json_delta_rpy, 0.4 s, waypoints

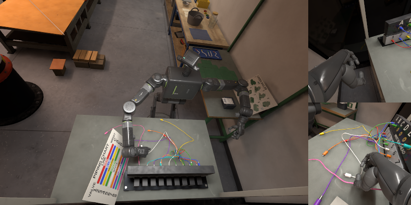R 485 -301 915, -36 2 -93, 6 100 0, 14, tips 18 27 106, 17 68 107, 7 43 74, -10 40 66, -21 40 59. L 400 404 1054, 6 -35 -93, -98 -18 0, 15, tips 17 -26 106, 17 -67 108, 7 -44 74, -10 -41 66, -22 -40 59. Base. Camera 818 -396 2057, -56 14 -81, 3 99 15

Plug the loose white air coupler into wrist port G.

{"right": {"position": {"x": -0.2, "y": -0.1, "z": -23.4}, "rotation": {"roll": -0.1, "pitch": 0.2, "yaw": 8.6}, "grip": 0.15, "thumb": {"thumb_x": -0.3, "thumb_y": 0.0, "thumb_z": 0.0}, "index": {"index_x": -0.3, "index_y": -0.1, "index_z": 0.0}, "middle": {"middle_x": 0.0, "middle_y": 0.0, "middle_z": 0.1}, "ring": {"ring_x": -0.1, "ring_y": 0.5, "ring_z": 0.0}, "little": {"little_x": 0.4, "little_y": 0.0, "little_z": 0.1}}, "left": {"position": {"x": -0.7, "y": -0.4, "z": 0.3}, "rotation": {"roll": 0.0, "pitch": -0.1, "yaw": 0.0}, "grip": 0.16, "thumb": {"thumb_x": 0.0, "thumb_y": 0.1, "thumb_z": 0.0}, "index": {"index_x": -0.1, "index_y": 0.2, "index_z": 0.0}, "middle": {"middle_x": 0.0, "middle_y": -0.2, "middle_z": -0.6}, "ring": {"ring_x": 0.0, "ring_y": 0.0, "ring_z": 0.1}, "little": {"little_x": 0.1, "little_y": 0.0, "little_z": 0.0}}, "base": {"forward": -0.8, "left": -0.1, "turn_left": 0.0}}
